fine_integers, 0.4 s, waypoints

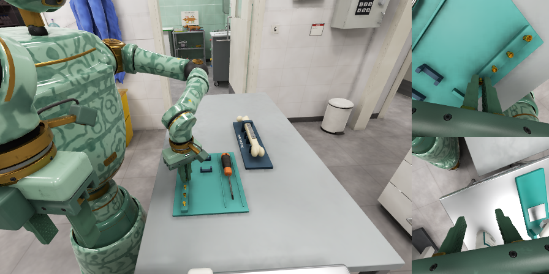R 410 -322 1101, 0 -1 -100, 98 21 0, 51. L 416 21 882, -1 0 -100, -64 -77 0, 8. Base. Camera 634 -413 1345, -26 80 -54, 95 29 -3
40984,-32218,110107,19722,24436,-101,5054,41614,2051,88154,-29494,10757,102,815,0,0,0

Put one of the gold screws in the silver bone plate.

40993,-32217,110108,19721,24435,-101,5054,42046,3157,93750,-29672,10244,91,623,-12,-1,2
